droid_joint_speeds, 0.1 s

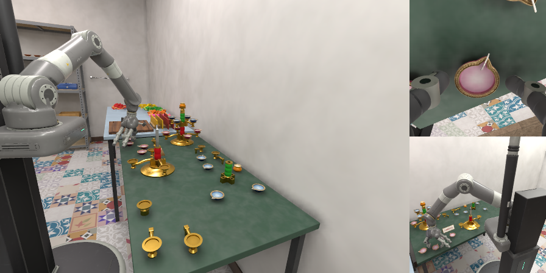R joints -76 53 -13 90 14 51 144, 260 563 29, -14 3 -99, -34 -94 2, 68, tips 0 -46 176, 30 124 157, 0 44 178, -30 125 157. Torso joints 733. Base. Camera 493 -761 455, 20 94 -28, 98 -19 5

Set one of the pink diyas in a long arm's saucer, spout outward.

[0.00, 0.00, 0.00, 0.00, 0.00, 0.00, 0.00, 0.56, 0.000, 0.022, 0.000, 0.000, 0.000, 0.000, 0.000, -0.023, -0.002, 0.000, 0.000, 0.000, 0.000, 0.000, 0.000, 0.00]
